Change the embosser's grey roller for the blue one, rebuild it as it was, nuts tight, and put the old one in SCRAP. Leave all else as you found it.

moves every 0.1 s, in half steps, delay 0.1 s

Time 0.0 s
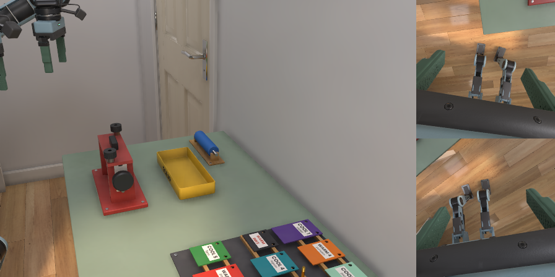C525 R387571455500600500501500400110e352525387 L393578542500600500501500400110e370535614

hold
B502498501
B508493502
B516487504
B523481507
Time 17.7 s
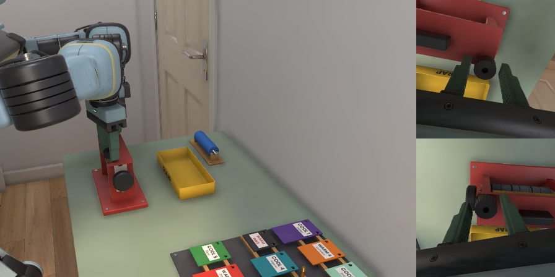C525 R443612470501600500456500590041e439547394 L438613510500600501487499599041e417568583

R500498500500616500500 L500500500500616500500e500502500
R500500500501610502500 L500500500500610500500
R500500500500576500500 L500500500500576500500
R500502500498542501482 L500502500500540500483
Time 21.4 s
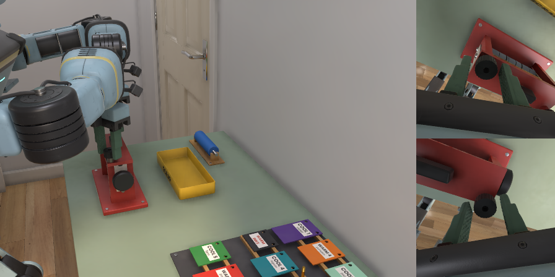C525 R443612470500600499574499432041e442561393 L438612510500600501548501412041e416562583

R501500502500612500500e498484501 L500500500500612500500
R498500501501616502500 L500500500500616500500
R498498501501616502500 L500500500500618500500
R500500500500616500500 L500500500501618502500
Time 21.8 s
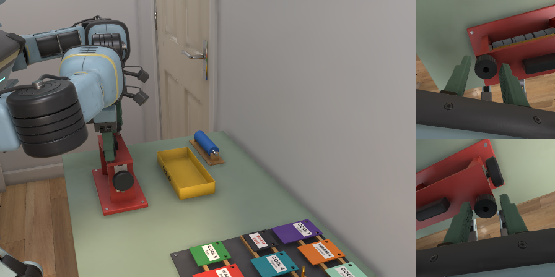C525 R443612470500600500510500400041e442558393 L438612510501600500477500403041e416562584

R502500499500616500500e497482500 L500500500501616502500e502504499
R500500500500616500500 L502500499500614500500
R500498500500616500500 L500500500500614500500
R500500500500616500500 L500502500502616499500
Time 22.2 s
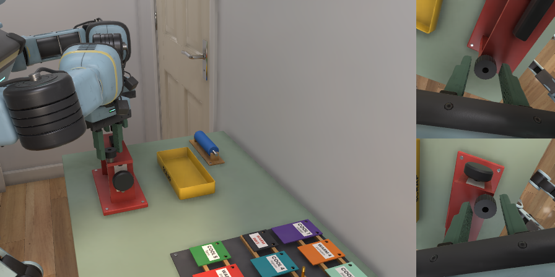C525 R443611470500600500424500435041e441555393 L438612510500600501407500463041e416565583

R500500500500616500500e497482500 L500500500502616499500e500502503
R500500500500614500500 L500500500500616500500
R500500500500614500500 L500500500500616500500
R500500500500616500500e497484502 L500500500500614500500
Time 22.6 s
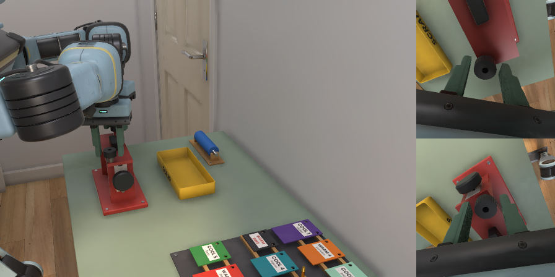C525 R443612470500600500401500515041e441552393 L439612510500600501411500546041e417566583

R500500500500616500500 L500500500500614500500
R500500500500616500500 L500500500500616500500e500502500
R500500500501614502500e495482504 L500500500500616500500
R500498500500616500500 L500500500502616499500
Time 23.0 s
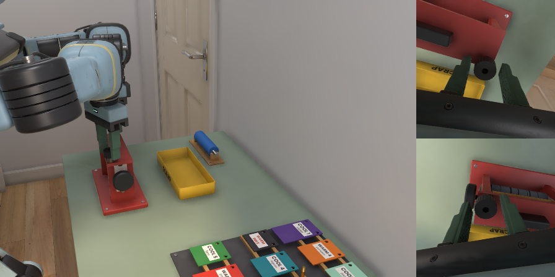C525 R443612470500600500438500578041e440550393 L438612510500600500466500594041e417567583

R500498500500616500500 L500500500502616499500
R500500500500616500500e494478505 L500500500500616500500e500502497
R500500500500608500500 L500500500500608500500
R500500500500576500500 L500500500500576500500
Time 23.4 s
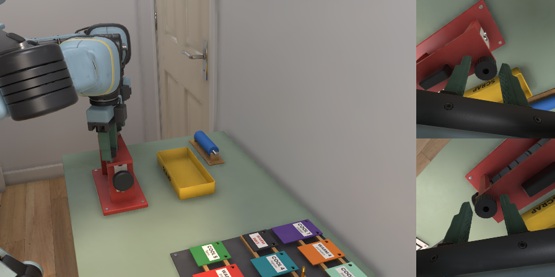C525 R443611470500600500518500598041e439545394 L439612510500600501548499588041e417568583

R499502498500542500483 L500500500500542500483
R500500500500518500500 L500500500500518500500
L500500500
hold
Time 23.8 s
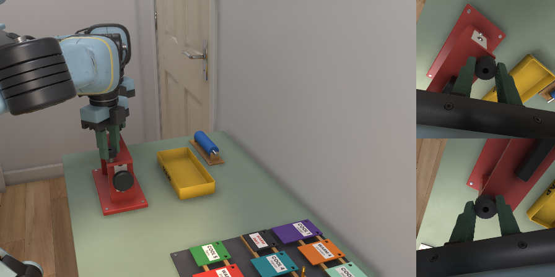C525 R443612470501600500545500589029e438543394 L439612510501600501571499570029e417569583

hold
R499498498500500500494 L500500500500500500495
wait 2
R499498498500452500500 L500500500500452500500
R499498498500404500500e503514498 L500500500500404500500e498492501
R499498498500386500500 L500500500500388500500
R499498498500384500500 L500500500498386501500
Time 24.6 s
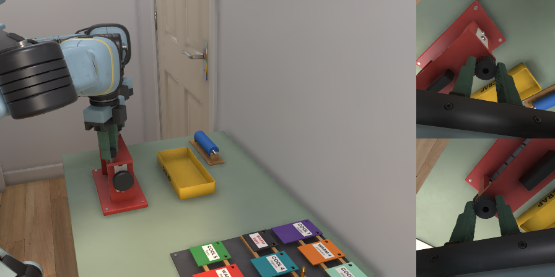C525 R443612470500600500513500599029e439545394 L439612510501600501544499590028e417568583

R499498498500384500500 L500500500498384501500e498490501
R499498498500382500500 L500500500500384500500
R499498498500382500500e503512500 L500500500500382500500
R499498498500382500500 L500500500500384500500
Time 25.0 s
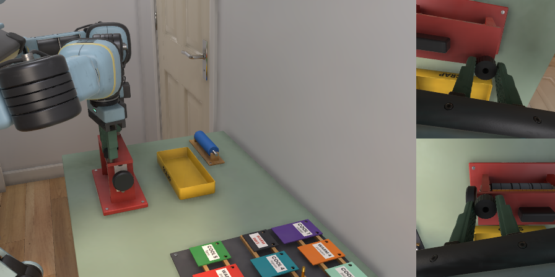C525 R443612470500600500434500576029e440549393 L439612510500600501462499592028e417567583

R499498498500382500500 L500500500500384500500
R499498498500382500500 L500500500500384500500e498490501
R499498498502382499500 L498500501500384500500
R500498500502382499500 L498500501500384500500
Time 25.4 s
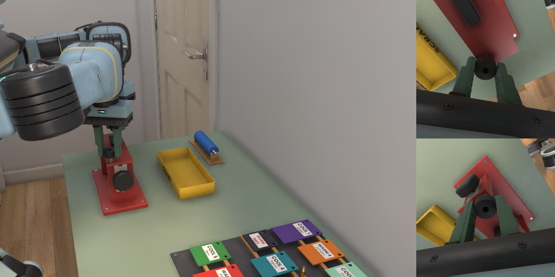C525 R443612470500600499400500500029e441553393 L439612510500600501405500532028e417566583

R499498498500382500500 L498500501500384500500
R499498498499382498500e503508500 L498500501500384500500e498490501
R499498498499384498500 L498500501500384500500
R499498498500384500500 L498500501500384500500
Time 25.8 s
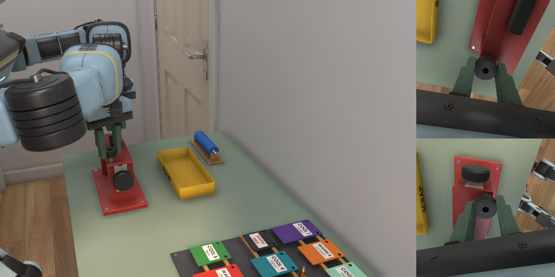C525 R443611470500600500434500425029e441556393 L439612510500600501414500450028e416564583

R499498498500382500500 L498500501500384500500e498492501
R499498498500384500500e501508502 L498500501500384500500
R499498498500384500500 L498500501500384500500
R499498498500384500500 L498500501500384500500
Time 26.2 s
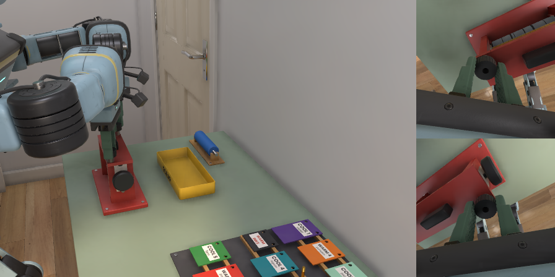C525 R443611470500600499514499401029e442559393 L439612510500600500482501402028e416562583

R499498498500388500500 L498500501500388500500e498492501
R499500498500416500500 L498500501500418500500
R499500498500450500512 L498500501500452500513
hold
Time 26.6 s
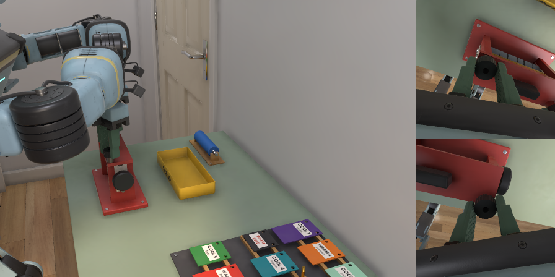C525 R443611470500600499580499441029e442561393 L439612510500600501557501418030e416561583

R500500500500506500500 L499500498500508500500
R500500500500552500500e499490498 L500500497500552500500
R500500500500594500500 L500500500500592500500
R500498500500612500500 L500500500500612500500e500502500
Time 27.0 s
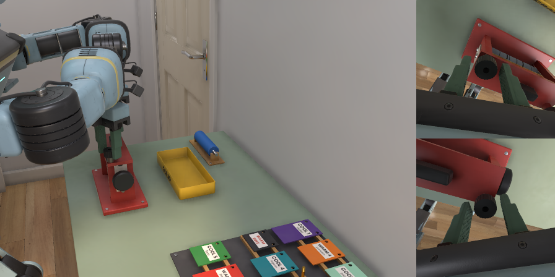C525 R443611470500600499574499432041e442561393 L439612510500600501548501412041e416561583

R500500500500614500500 L500500500500614500500
R500500500500616500500 L500500500500616500500
R500502500500616500500e498484497 L500502500500616500500
R500500500500614500500 L500500500500616500500
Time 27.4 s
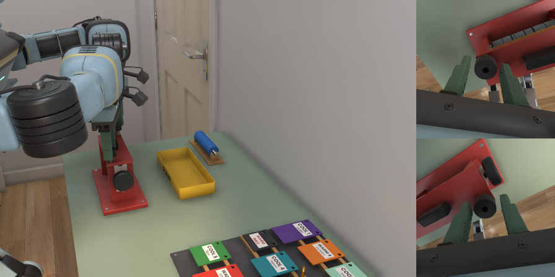C525 R443611470500600499498499400041e442559393 L438612510500600501467500406041e416563583

R500498500500616500500 L500498500502616499500e502502499
R498500501500616500500 L500500500502616499500
R500500500500616500500e497484500 L500500500500616500500
R500500500500614500500 L500500500501614502500
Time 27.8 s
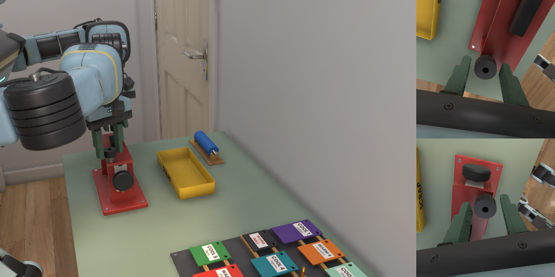C525 R443611470500600499424500436041e441556393 L439612510501600501407501464041e416565583

R500500500500616500500 L500500500500614500500
R500500500500616500500e496482501 L500500500500616500500e502506496
R500498500500616500500 L500500500500616500500
R500498500500616500500 L500500500502618499500
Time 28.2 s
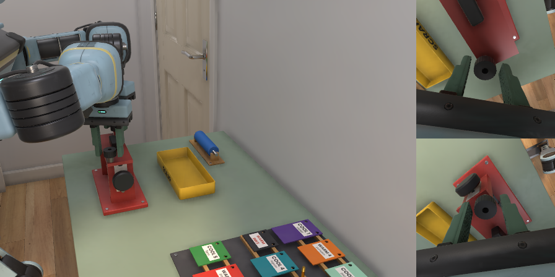C525 R443611470500600500401500515041e441552393 L439612510500600500411500545041e417566583

R500500500500614500500 L500500500500616500500e500502500
R500500500500614500500 L500500500500614500500
R500500500500616500500e494476502 L500500500500614500500
R500500500500616500500 L500500500500616500500
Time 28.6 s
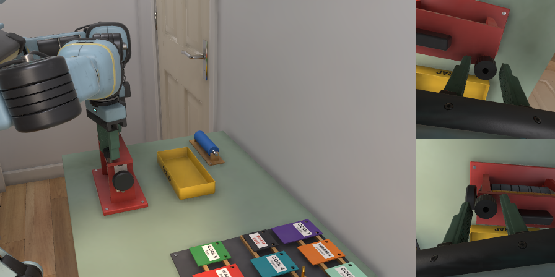C525 R443611470500600500446500584041e440549393 L439612510500600501476499597041e417567583

R500500500500616500500 L500500500500616500500
R500500500500610500500 L500500500500610500500e500502500
R500500500500578500500 L500500500500578500500
R500500500500542500483 L501500502500542500482
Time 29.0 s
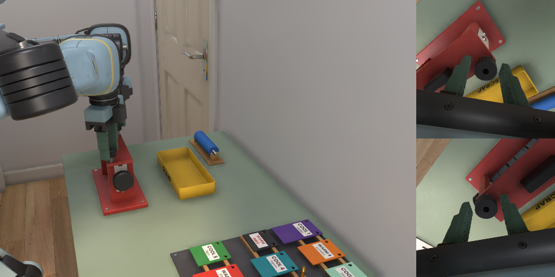C525 R443611470501600500526500596041e439544394 L438612510500600501556500583041e417569583

R500500500500518500500 L500500500500518500500
hold
hold
hold
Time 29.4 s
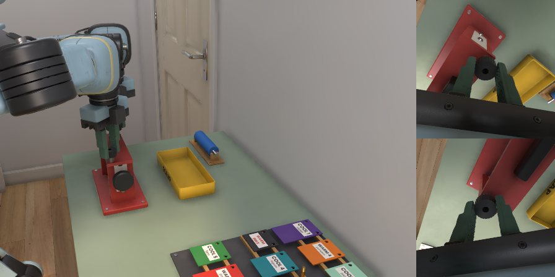C525 R443611470500600499545500589029e438543394 L439612511500600501571500570029e417569583

R500500500498500501495
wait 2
R499500498500452500500e500502497 L500500500500452500500e497470502
R499500498500406500500 L500498500500406500500
R499500498500386500500 L500498500500386500500e497476502
R500500500500382500500 L500498500500382500500
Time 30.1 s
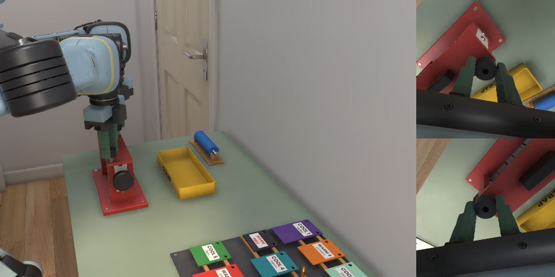C525 R443611470501600499503501600029e439546394 L438612510500600501535500594029e416564583

R500500500500384500500 L500498500500384500500
R500500500500386500500 L500498500500386500500
R500500500500384500500e503514498 L500498500500384500500e498488501
R500500500500384500500 L501498502500384500500
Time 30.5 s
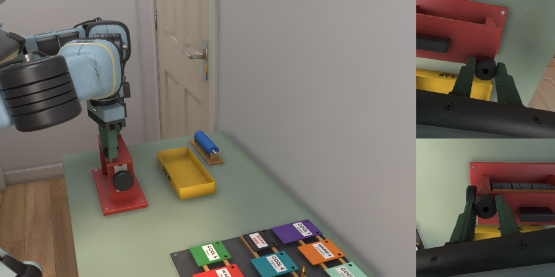C525 R443611470500600500426501567029e440550393 L438612510500600500452499588029e416563583

R500500500500386500500 L501498502500386500500
R500500500500384500500 L501498502502384499500e498488501
R500500500500384500500 L501498502502384499500
R500500500500384500500 L500498503500384500500
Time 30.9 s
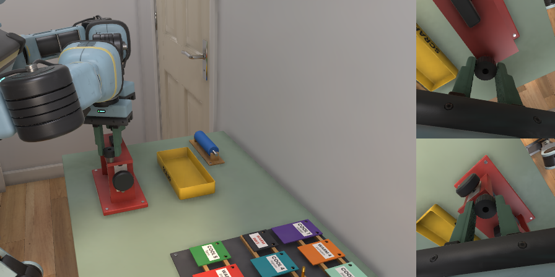C525 R443611470500600500400500500029e441553393 L439612510500600501405500532029e416561583

R500500500500384500500e502510499 L500498503500384500500e497486502
R500500500500384500500 L500498503500382500500
R499500498500384500500 L498498501500384500500
R499500498500384500500 L498498501500384500500
